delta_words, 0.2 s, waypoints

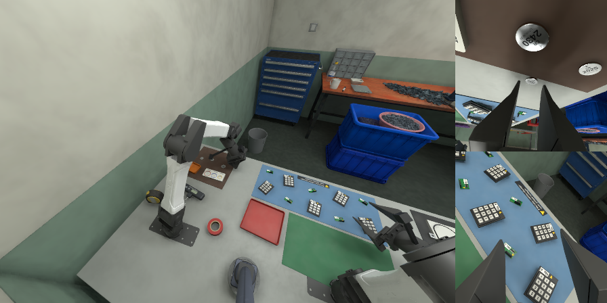R 483 526 236, -20 47 86, 71 -53 46, 75. L 44 632 546, 49 87 -10, 21 -1 98, 29. Camera 647, 0 69 72, 100 0 0

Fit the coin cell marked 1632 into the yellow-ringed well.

L right 0 tipaway 0
